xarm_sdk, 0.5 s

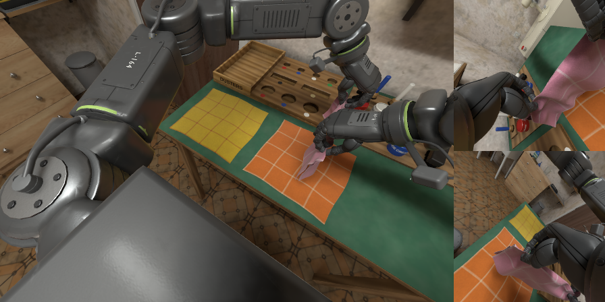R 395 -10 966, 11 4 -99, 0 100 4, 0, tips 14 32 104, 16 42 100, 3 39 98, -10 50 103, -24 52 92. L 562 -9 967, 21 -2 -98, 0 100 -2, 0, tips 15 -33 103, 20 -45 102, 4 -43 101, -11 -51 102, -23 -52 92. Base. Head 34 57. Camera 112 42 1280, 44 30 -84, 57 -82 0
right.set_servo_cartesian([394.8, -9.6, 966.4, 177.9, 6.2, 179.9])
right.set_gripper_position(0)
right.move_thumb(13.9, 31.7, 104.4)
right.move_index(16.4, 42.3, 100.5)
right.move_middle(3.5, 38.7, 98.2)
right.move_ring(-10.5, 50.3, 102.5)
right.move_little(-23.6, 51.8, 91.8)
left.set_servo_cartesian([562.3, -9.0, 967.0, -178.8, 12.1, 180.0])
left.set_gripper_position(0)
left.move_thumb(15.2, -32.7, 103.0)
left.move_index(20.0, -44.7, 101.8)
left.move_middle(4.1, -43.5, 100.6)
left.move_ring(-10.8, -50.6, 102.1)
left.move_little(-22.9, -52.1, 91.6)
base.move(0.0, 0.0, 0.0)
head.move(34.4, 57.2)

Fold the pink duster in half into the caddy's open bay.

right.set_servo_cartesian([394.9, -10.9, 966.4, 177.8, 6.2, 179.9])
right.move_thumb(16.4, 40.8, 101.5)
right.move_index(16.9, 34.0, 95.9)
right.move_middle(3.7, 37.3, 97.3)
right.move_little(-23.5, 51.8, 91.9)
left.set_servo_cartesian([562.5, -10.4, 967.0, -178.8, 12.1, 180.0])
left.move_thumb(17.8, -52.2, 93.5)
left.move_index(17.0, -33.6, 95.7)
left.move_middle(4.2, -37.5, 97.2)
left.move_little(-23.5, -52.8, 91.4)
base.move(5.4, 55.9, 0.0)
